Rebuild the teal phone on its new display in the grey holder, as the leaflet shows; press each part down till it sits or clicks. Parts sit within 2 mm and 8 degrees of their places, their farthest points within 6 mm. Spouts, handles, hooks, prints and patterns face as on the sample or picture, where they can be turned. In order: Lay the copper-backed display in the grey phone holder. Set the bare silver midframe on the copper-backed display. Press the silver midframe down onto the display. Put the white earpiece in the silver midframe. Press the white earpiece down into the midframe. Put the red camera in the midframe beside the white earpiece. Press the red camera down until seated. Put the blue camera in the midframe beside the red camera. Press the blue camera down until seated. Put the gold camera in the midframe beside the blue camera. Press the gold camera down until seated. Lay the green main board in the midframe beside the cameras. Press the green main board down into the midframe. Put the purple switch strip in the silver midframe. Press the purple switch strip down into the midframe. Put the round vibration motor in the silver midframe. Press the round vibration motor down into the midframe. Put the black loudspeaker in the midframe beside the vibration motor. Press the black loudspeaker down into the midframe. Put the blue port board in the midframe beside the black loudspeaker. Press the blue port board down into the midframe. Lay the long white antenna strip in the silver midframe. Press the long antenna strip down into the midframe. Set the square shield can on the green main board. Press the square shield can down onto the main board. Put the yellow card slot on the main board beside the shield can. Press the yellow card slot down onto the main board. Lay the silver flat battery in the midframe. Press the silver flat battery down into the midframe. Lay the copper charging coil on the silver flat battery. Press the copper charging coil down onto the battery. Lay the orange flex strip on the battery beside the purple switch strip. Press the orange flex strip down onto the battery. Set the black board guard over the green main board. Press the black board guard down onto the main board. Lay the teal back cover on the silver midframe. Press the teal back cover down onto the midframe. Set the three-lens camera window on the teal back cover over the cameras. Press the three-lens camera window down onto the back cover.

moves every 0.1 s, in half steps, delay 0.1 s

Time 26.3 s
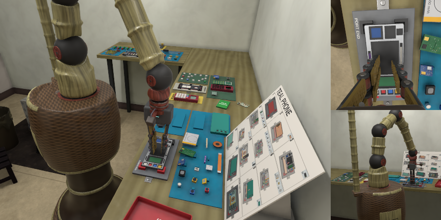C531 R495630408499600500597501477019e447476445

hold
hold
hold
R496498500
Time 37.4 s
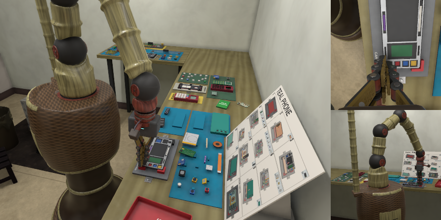C531 R482631393494600501597506476000e443478436

hold
hold
R507482497500516500518
R519468489499532498500
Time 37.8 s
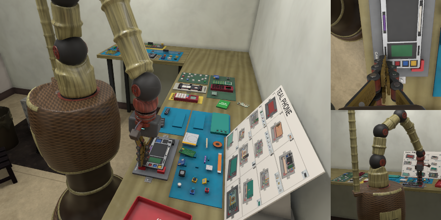C531 R482631393493600502597507477000e443477436

R544468475499548498500
R559482470499556498500
R572492464499560498500
R575496463496562497500
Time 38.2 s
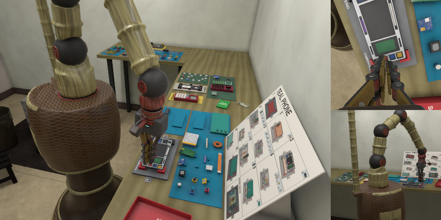C531 R490626389495600503586506449005e445478435

R571496462496562497500
R571496462496562497500
R571496462498562496500
R573498463496562497500
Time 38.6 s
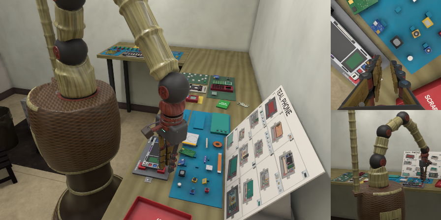C531 R503626382497600503561504421018e453483431

R573496463496562497500
R572496464496562497500
R569498463496562497500
R565502465496558500500
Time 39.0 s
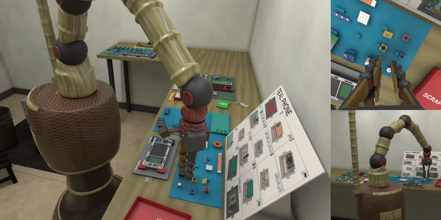C531 R520626373499600502517502402018e460490427

R557508471496550500500
R544512477497542499500
R523508487498526496500
hold
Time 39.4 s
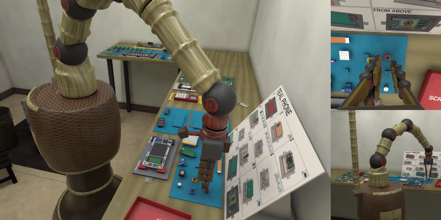C531 R532628367499600500482500402018e467498423

R496496502
hold
hold
hold
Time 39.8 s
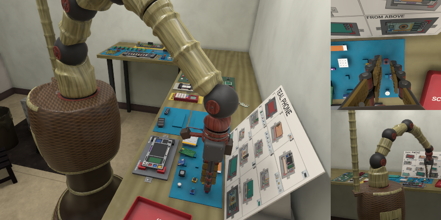C531 R533629367500600500477500403018e468498423

R497508499501500502500
R497516499
R497522499
R500516500
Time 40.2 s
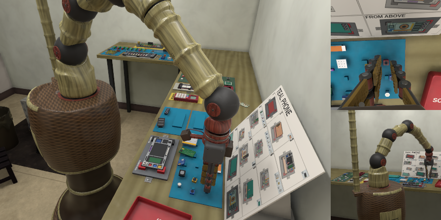C531 R533631366499600500477500403018e469500422

R498508501
hold
hold
hold
R496498502500500500491
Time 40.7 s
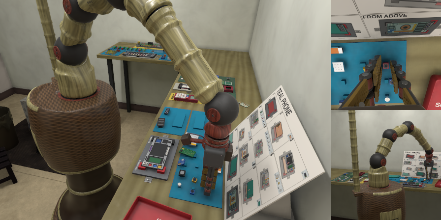C531 R534634366499600500477500403018e469501421

hold
hold
hold
hold
hold
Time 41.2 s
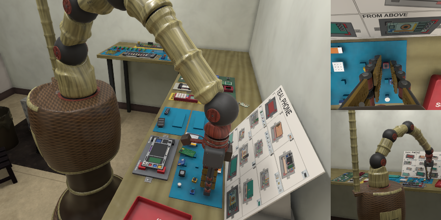C531 R534634366499600500477500403015e469501421

hold
hold
R498484501500500500497
R496466502
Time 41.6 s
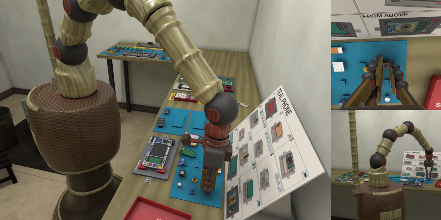C531 R534634366499600500477500403011e469501421

R482450508
R456450523
R429462538
R412478548
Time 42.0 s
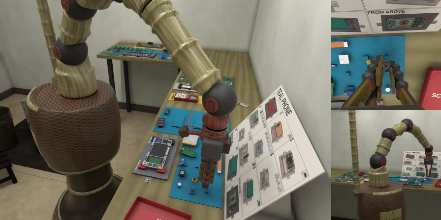C531 R530627368499600500477500403011e466495424

R405490551
R403496552
R403498552
R406498553500500500500
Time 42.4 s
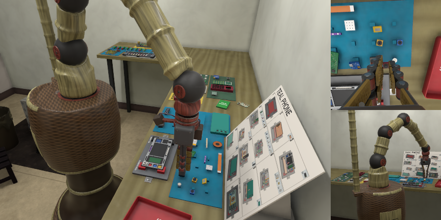C531 R512624378500600500477500403011e455484431

R410500549
R417504545
R433514536
R452524525
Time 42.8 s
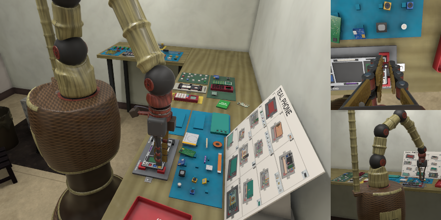C531 R495625388500600499477499403011e445477437

R471524514
R487512506
hold
hold
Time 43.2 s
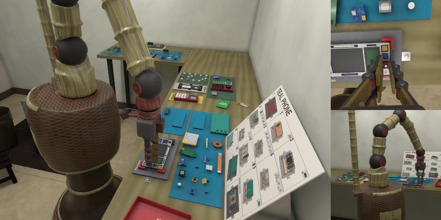C531 R488629391500600500477500403011e443477437

hold
hold
R498502501502502499500
R496508502501502497500
R496510502
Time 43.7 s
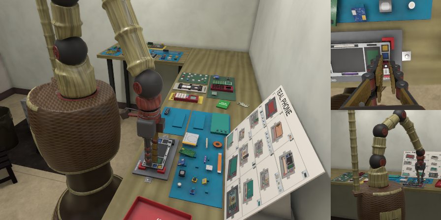C531 R488629391500600500477500403011e443477437

R496508502
hold
R498504501502500499500
hold
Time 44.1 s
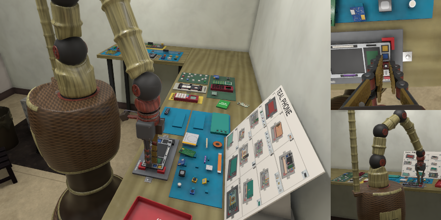C531 R488631391501600500476500403011e443478436

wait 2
R498500501
R498498501499500498500
R498500501
hold
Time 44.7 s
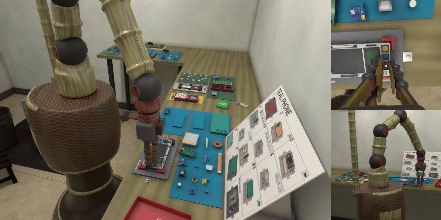C531 R488631391501600501476501403011e443478436

hold
R498500501500500500504
R498498501
hold
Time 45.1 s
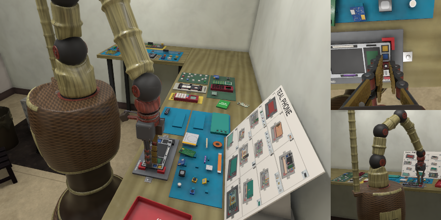C531 R488631391501600501476501403011e443478436

hold
hold
R498496501
R498486501
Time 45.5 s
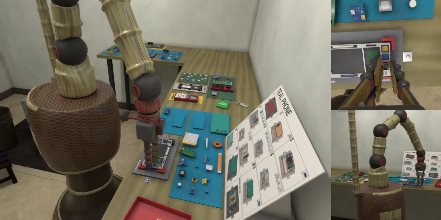C531 R488631391501600501476501403015e443478436

R498478501
R496480500
hold
hold
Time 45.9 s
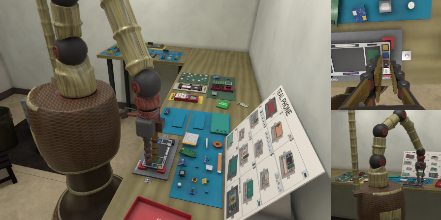C531 R488628391501600501476501403015e442476437

hold
R499496503502500499485
R501496506504500500500
R501496506506500499500
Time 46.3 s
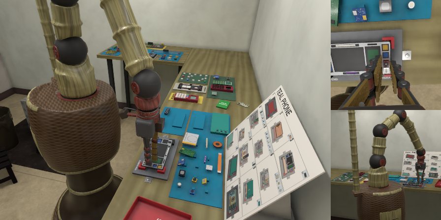C531 R488628392501600502476502403015e442476437

R501498506506500499500
R500500504505500497500
R499502503504500498500
R498504501
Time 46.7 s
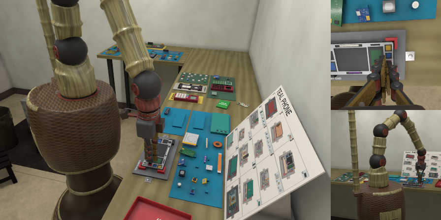C531 R488629393502600506477506403000e443477436

R496508502
R494520505
R492530506
R491538509
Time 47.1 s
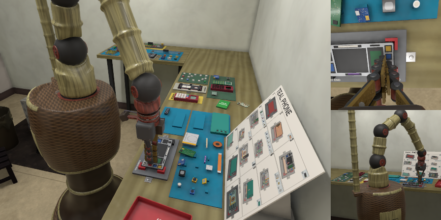C531 R489630393502600506476506403000e443478435

R489544510
R489542510504500503500
R491534509
R494516505
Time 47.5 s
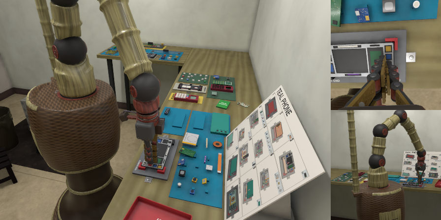C531 R488630393503600505476506403000e444478435

R496500502
R496496502
hold
hold
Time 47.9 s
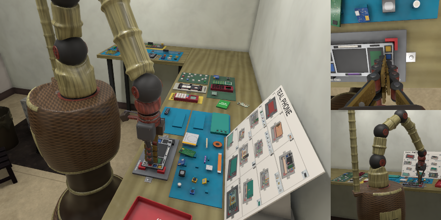C531 R489630393501600507476507403000e443478435

R503486496500514500520
R513474490498532501500
R528472476498548501500
R538482469498556501500
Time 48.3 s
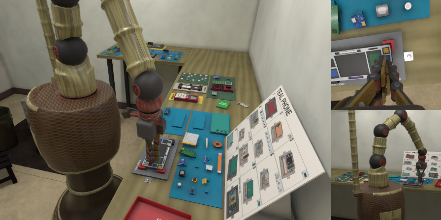C531 R491627391502600506463506407000e443477435

R546492461498562501500
R549496459496562502500
R550498461496562502500
R548498462498562501500
